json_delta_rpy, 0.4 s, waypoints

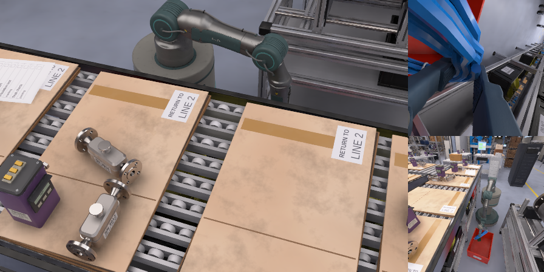R 551 403 391, 62 47 -63, 50 39 78, 33. Camera 1456 -448 1975, -61 23 -76, 42 91 -6

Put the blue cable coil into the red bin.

{"arm": {"position": {"x": -1.5, "y": -1.1, "z": -100.6}, "rotation": {"roll": -0.5, "pitch": 1.0, "yaw": 0.0}, "grip": 0.15}}
